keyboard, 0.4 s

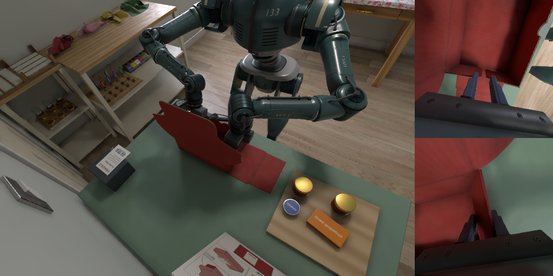R -159 663 533, -23 91 -33, -83 -1 56, 34. L 22 622 413, -8 100 5, 55 0 83, 27. Base. Camera 704, -11 80 59, 99 14 0

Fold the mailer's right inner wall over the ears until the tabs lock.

R> a9 r4 w5 x17 L> z2
